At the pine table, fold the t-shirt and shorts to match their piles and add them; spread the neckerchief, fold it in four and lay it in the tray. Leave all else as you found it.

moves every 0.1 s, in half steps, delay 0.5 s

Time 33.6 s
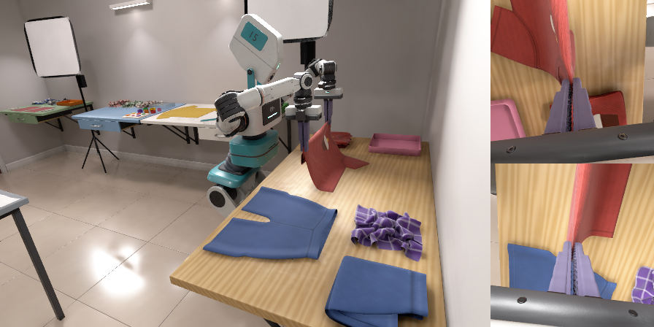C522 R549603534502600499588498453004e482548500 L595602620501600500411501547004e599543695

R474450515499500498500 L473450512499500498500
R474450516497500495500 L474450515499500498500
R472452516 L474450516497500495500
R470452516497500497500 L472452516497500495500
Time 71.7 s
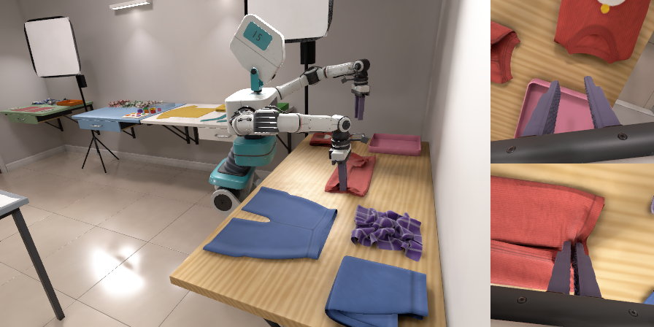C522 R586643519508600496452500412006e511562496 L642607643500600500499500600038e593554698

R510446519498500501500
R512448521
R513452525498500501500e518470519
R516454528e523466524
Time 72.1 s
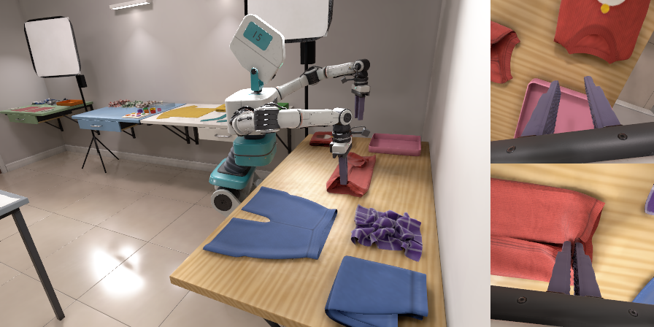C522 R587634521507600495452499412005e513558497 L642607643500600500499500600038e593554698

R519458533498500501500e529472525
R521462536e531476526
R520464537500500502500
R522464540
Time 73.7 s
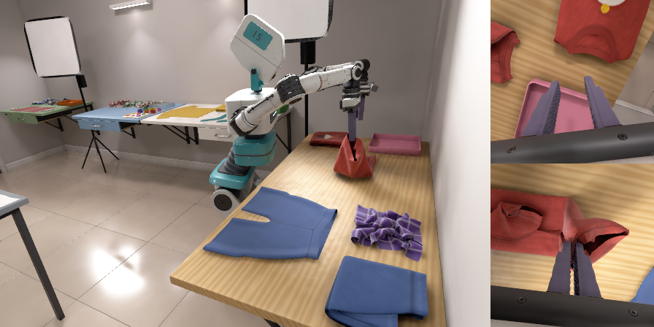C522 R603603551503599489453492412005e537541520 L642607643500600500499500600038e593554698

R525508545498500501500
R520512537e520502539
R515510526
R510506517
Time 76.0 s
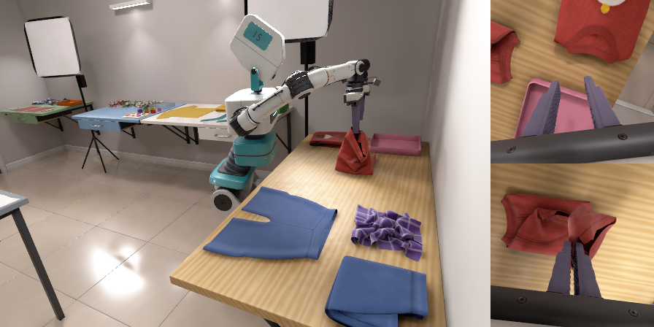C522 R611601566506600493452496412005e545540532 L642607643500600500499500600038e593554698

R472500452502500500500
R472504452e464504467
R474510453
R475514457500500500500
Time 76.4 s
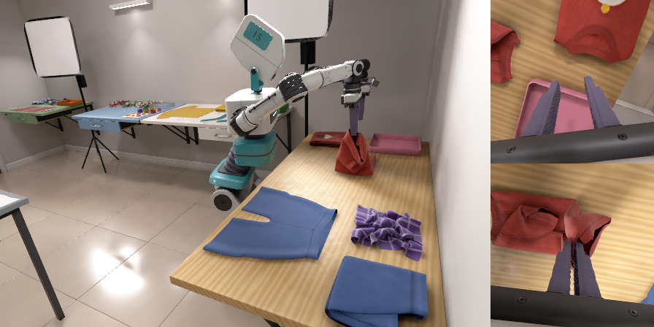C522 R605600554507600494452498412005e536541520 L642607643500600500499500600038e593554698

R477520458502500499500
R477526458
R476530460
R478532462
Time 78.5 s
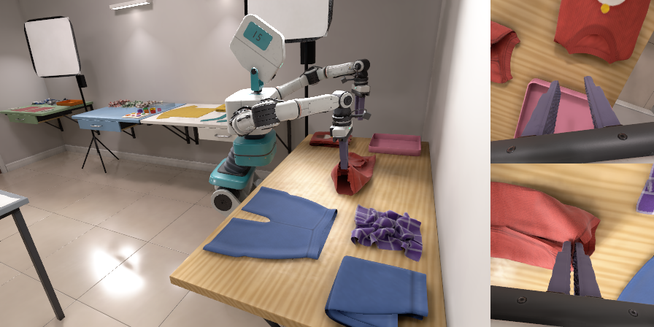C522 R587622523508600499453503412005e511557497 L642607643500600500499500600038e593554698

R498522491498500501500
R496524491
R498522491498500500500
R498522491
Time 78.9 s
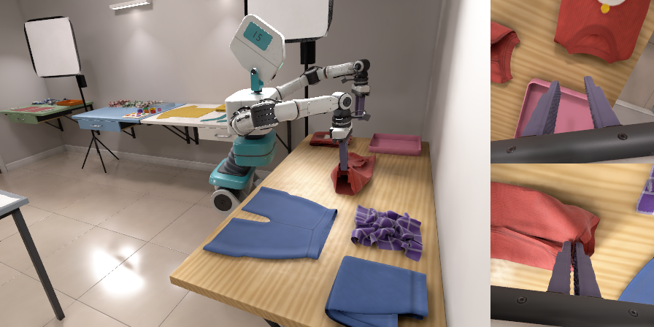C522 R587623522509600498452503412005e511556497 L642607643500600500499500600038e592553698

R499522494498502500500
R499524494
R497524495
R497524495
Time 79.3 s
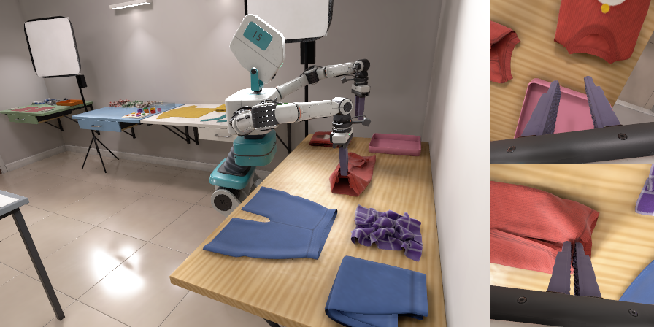C522 R586628520508600497453501412005e510558496 L642607643500600500499500600038e592553698

R499522496
R499522496
R499522496
R499520498
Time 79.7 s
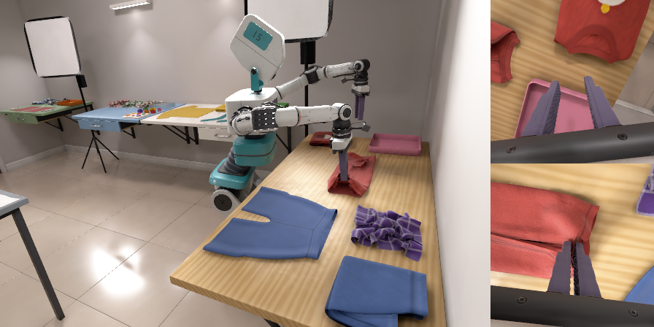C522 R586634519508600496452500412005e510560496 L642607643500600500499500600038e592553698

R499514498
R500510498
R500506500
hold
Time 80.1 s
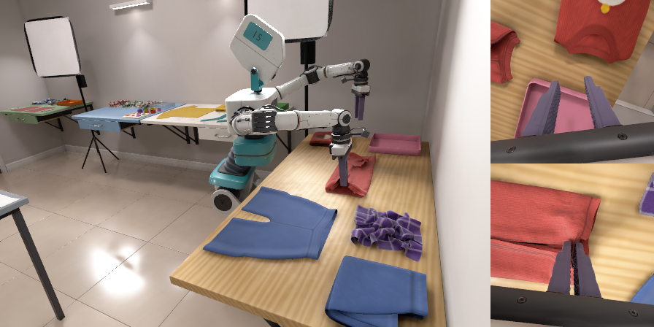C522 R586639518508600496452500412005e510562495 L642607643500600500499500600038e592553698

R500500500
hold
hold
R500502500
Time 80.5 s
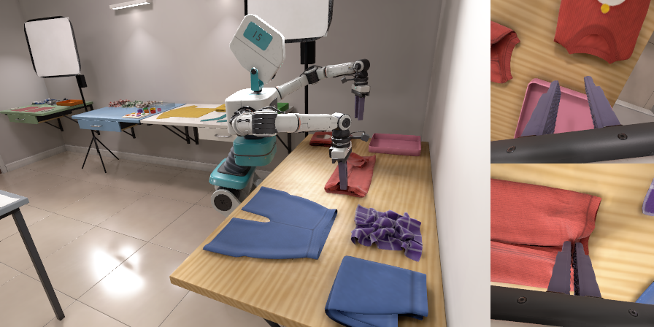C522 R586641517508600496452500412005e510563495 L642607643500600500499500600038e592553698

R500504500500500500497
R500506500
R500508500500500500518
R499508498
R496504493500500500531
R494502490
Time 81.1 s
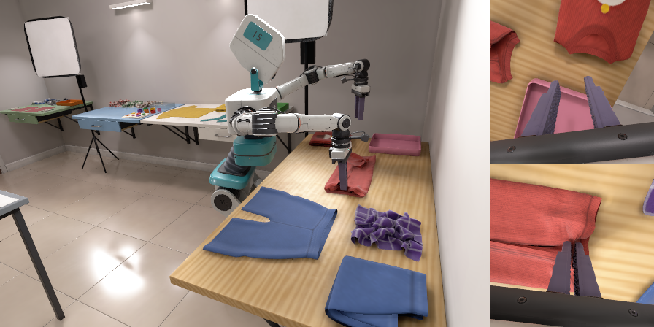C522 R586641517508600496452500412005e510563495 L642607643500600500499500600038e592553698

R496500491500500500523
R496498493
R496498493500500500503
R497498493
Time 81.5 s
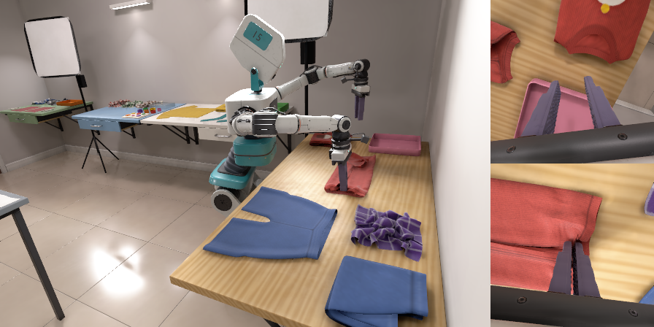C522 R585643517508600496452500412020e510564495 L642607643500600500499500600038e592553698

R499498496
hold
hold
hold
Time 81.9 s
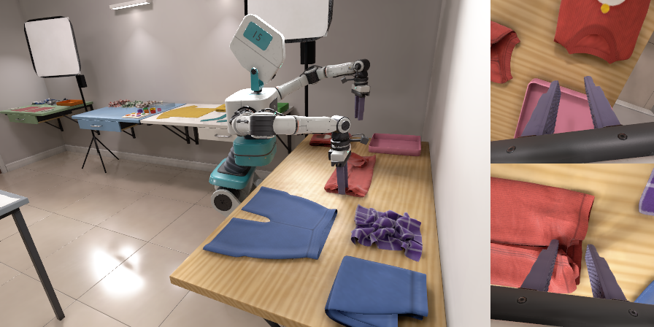C522 R584643515508600496452500412046e508564494 L642607643500600500499500600038e592553698

R500490500 L503500497500492500500
R500480500 L506502493500484500497
R500470500 L507504489500476500500
R500464500 L509504486500470500500
R498464500 L510504484500468500500
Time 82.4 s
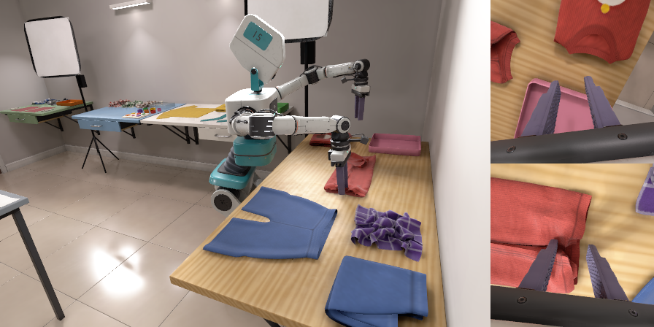C522 R584642514508600496452500412046e508564494 L642607643500600500499500600038e592553698

R498470500e497484503 L510504484500468500500
R500476502 L510504484500468500497
R499480504 L510504484500468500500
R499484506 L508506483500468500500
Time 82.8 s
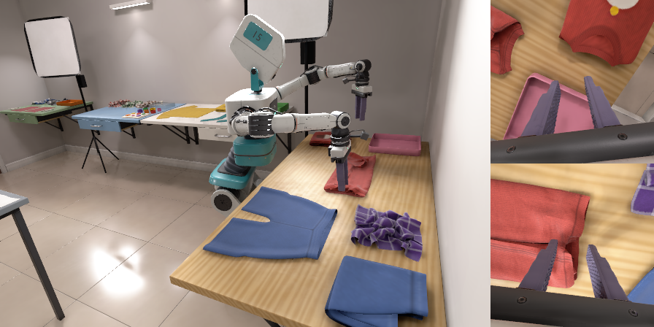C522 R584636514509600496452501412046e507563494 L643607641500600500482500598038e593553695

R502486511499498498497 L508506483500468500500
R503486513499498498497 L508506483500468500500
R505486515499500498500 L506506483500468498500
R504488517 L506506483500468498500
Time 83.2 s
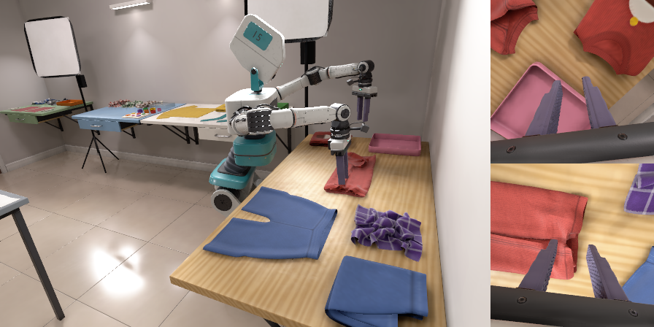C522 R584631515508600496452500412046e506560495 L645608637500600500458500591032e594553690

R504490519499500498500 L506506483500468500500
R505490522499500498500 L506506483500468500500
R507490522499500496500 L506506483500468500500
R509490525499500496500 L505506481498468500500
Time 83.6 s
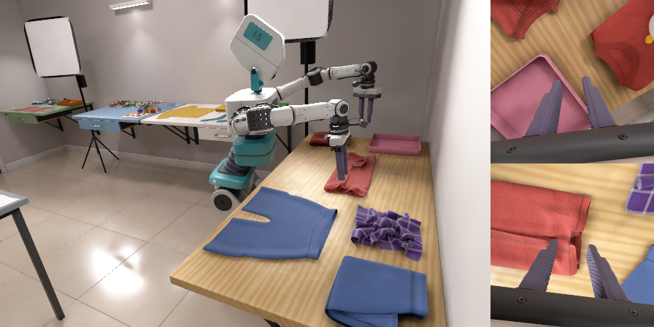C522 R584627517510599495452500412046e507559495 L647610633500600500436500577032e594554685

R508492527497500495500 L505506481498468500500
R508494528497500495497 L504508482500468500500
R510494529497500495500 L504508482500468500500
R509496531497500495500 L503508480500468500500
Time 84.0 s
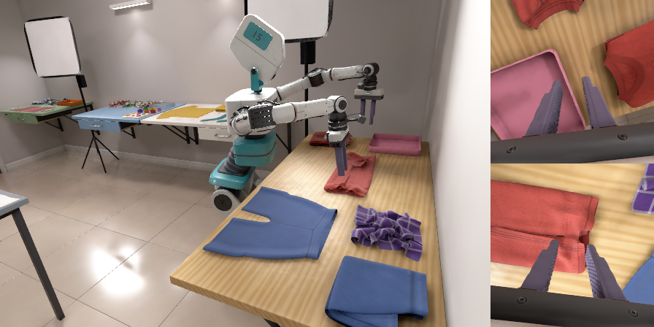C522 R585625522512599494452500412043e508557496 L648611629500600500419499559032e594555680

R509496533499500496500 L503508478500468500500
R509498533499500496500e516484512 L503510476500468498500
R511500533497500495500 L501510478500468498500
R512500538497500493500 L501508478498468500500
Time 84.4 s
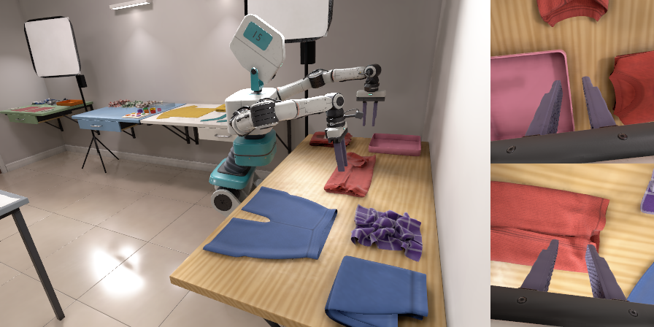C522 R587623528516598491452500412043e511555497 L649613625500600500407500537032e594556675

R509500539497500493500 L501508478496468499500
R509500539496500493500 L500510475497468497500
R511500542496500491497 L499510477497468497500
R513500542496500491500 L501510478497468497500
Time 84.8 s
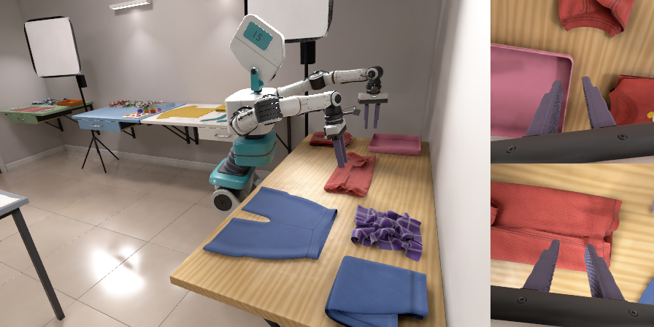C522 R590623536519597489452500412040e515552500 L649615620500600500401500512032e594557670

R512502544496500491500 L499508477497468497500
R512502546496500491500 L500508475495468497500
R512500548496500491500e532480530 L500510475495470497500e497494497
R515500549496500491500e535478537 L497510477495470497500
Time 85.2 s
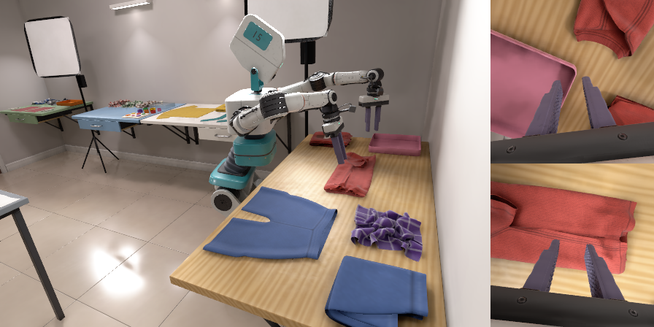C522 R592623545525596486452500412040e520550503 L649617615502600498401501487032e594558667

R515500551496498493497 L497510477495468497500
R516500553496498493500 L497512477495468497500
R520502556496500491500 L496512474495468497500
R521502558496500491500 L494512472497468497500
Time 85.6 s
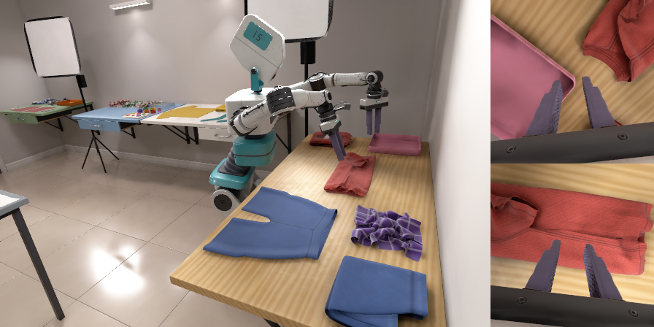C522 R595623555532593482452500413037e527546509 L649619610505600495407503463032e593558666

R524502563496500493500 L492516472497468497500
R526502566497500495500 L490518471497470497500
R529504568499500496497e541494563 L490518473496472499500
R532508567500500498497e538498564 L488520473498476500500
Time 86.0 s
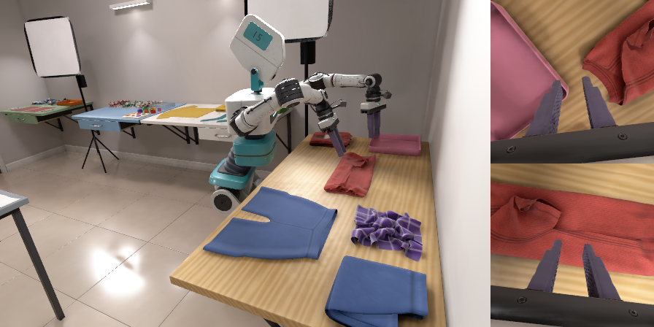C522 R598623567537590479452500412034e536543518 L648621604509599493419503441032e593558665

R532514567 L488520473498480500500
R530522564 L487520475498484501500
R531526561502500499500 L489522477498486501500
R529526554502502499500 L490520481498488501500
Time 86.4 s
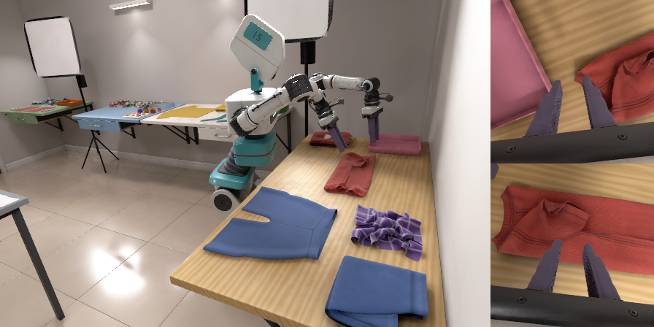C522 R604624581541588477452499412034e546541532 L646625598512599493435503424032e592558662

R524522547 L491518484498490501500
R519516535500500498500 L493512488498494500500
R513512524 L496508491500496500500
R507506512 L499504496500498500500
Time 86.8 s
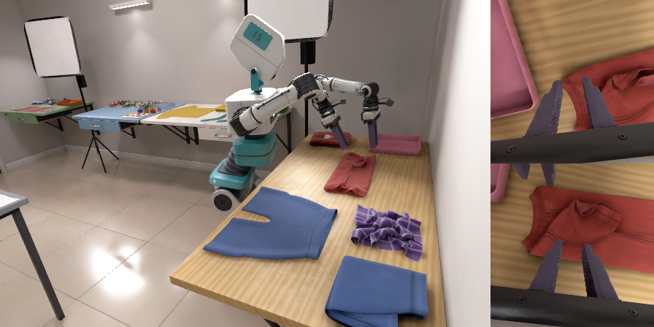C522 R611628595541588477451499413031e555545546 L644630593512599494446501416032e591561658

L499502498
hold
R500500500
L500500500
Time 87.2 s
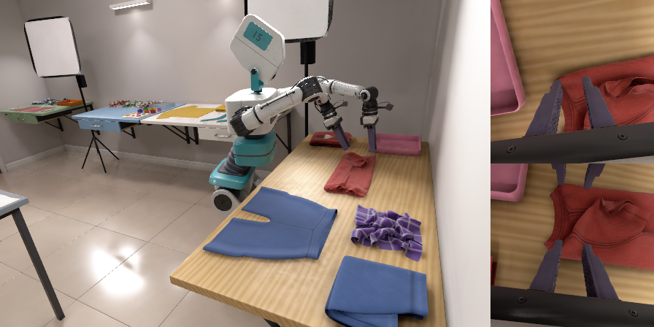C522 R616632603541588476450500413031e559548554 L642633590512599493451500413032e591562656

R504506501 L501508502
R506512501500500498500 L503516505
R508520502499500498500 L504524507
R508526502 L504528509
R509526504 L504528507
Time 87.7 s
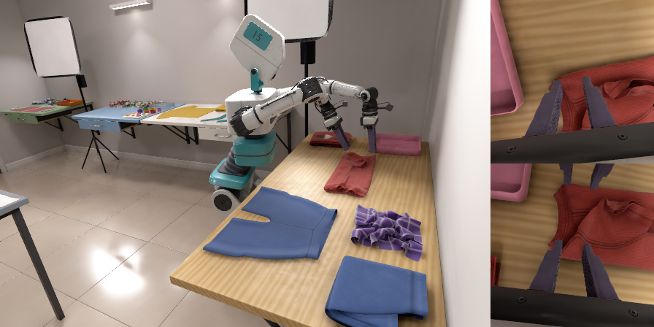C522 R616633604541588477451500413031e559549555 L642633589512599493451500413032e591562656

R507522504 L505524505
R505516503 L503518505
R503510503500500498500 L501512504
R502506500 L500506502
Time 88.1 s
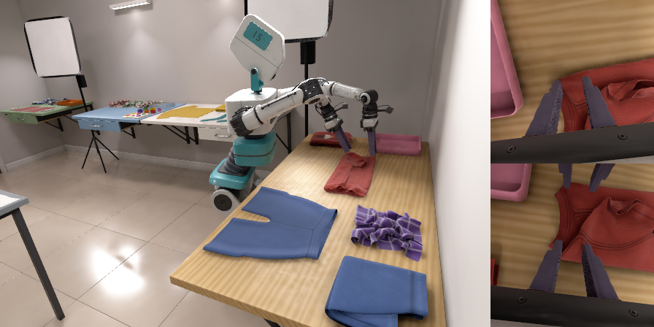C522 R618637604542587476451500413031e560551556 L643638591512599493451500413032e592564657

hold
hold
hold
hold
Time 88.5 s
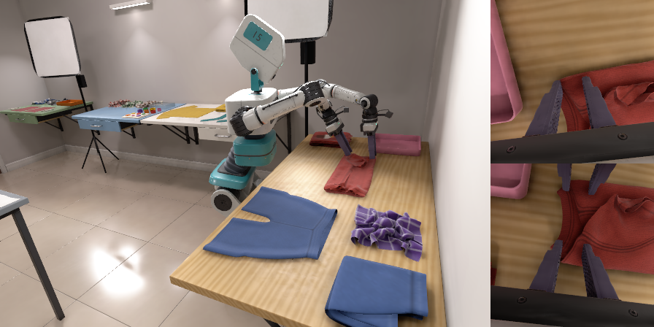C522 R619641605543587476451501413031e562553558 L643642592512599493451500413032e593566658

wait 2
R502502500 L500502498
L500504498
R500504500 L500504500
hold
R500502498 L502504500
R502502499
L500504500
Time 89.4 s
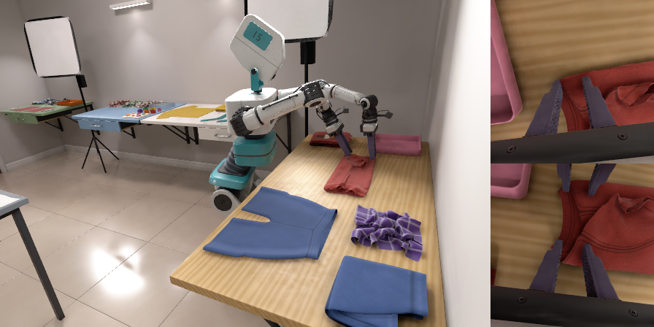C522 R619641605543587476451501413031e562554558 L643643592512599493451500413032e593566658

R502502500
L500504500
R500504500500500500497 L500504500500500500496
L500504500
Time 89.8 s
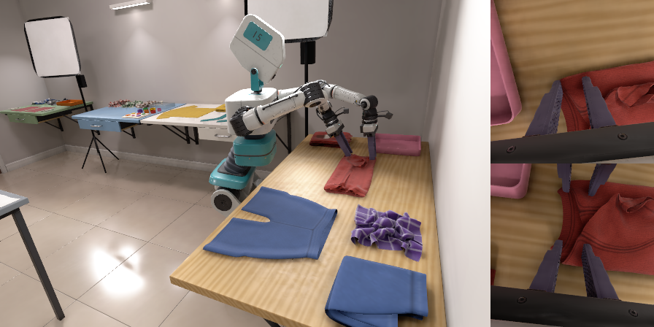C522 R619642605543587476451501413031e562554558 L643643592512599493451500413032e593567658

R502504499 L500506500
hold
hold
L502506500
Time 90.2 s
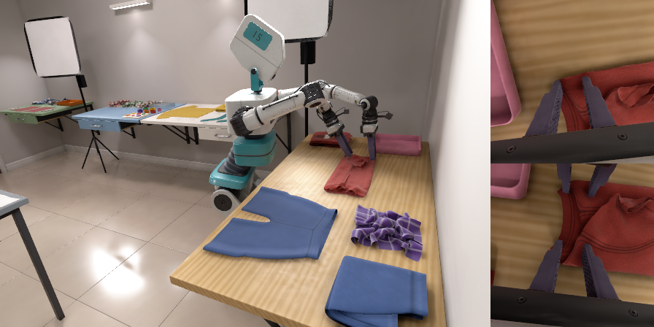C522 R620642605543587476451501413031e562554558 L643643592512599493451500413032e593567658

hold
R502504500 L500508500
hold
hold
R502506499
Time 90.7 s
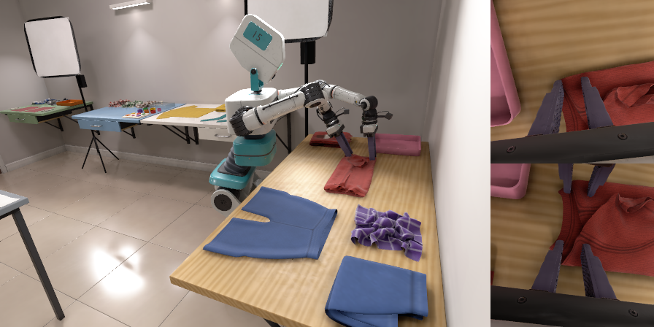C522 R620642605543587476451500413028e562555558 L643643592512599493451500413028e593567658

hold
hold
R500504500
hold
R502506499
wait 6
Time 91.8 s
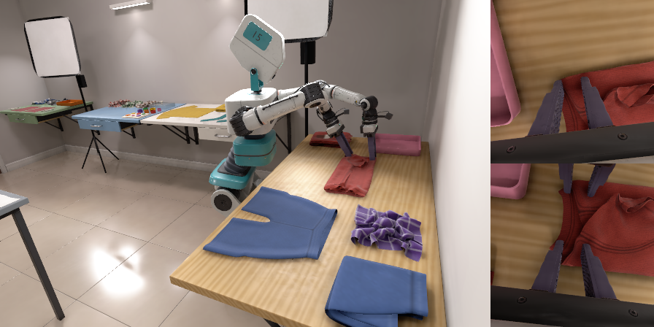C522 R620642605543587476451500413028e562555558 L643643592512599493451500413028e593567658

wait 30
R502504500500500500496 L502508500500500500496
hold
R502506499
hold
L501508502502500500497
hold
hold
hold
R500504500502500500496 L501510502502500500497
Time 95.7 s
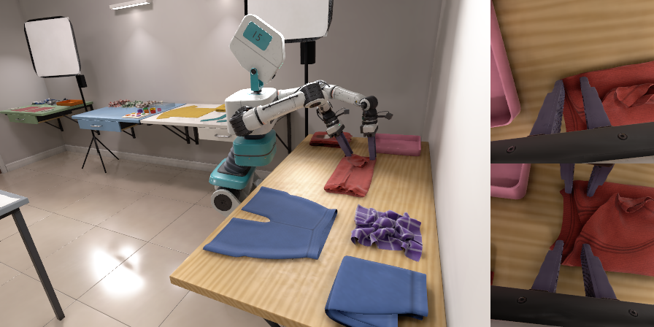C522 R620642605543587476451500413025e562555558 L643643591512599492451499413025e593567658

hold
R502506500500500500497 L500508502
hold
hold
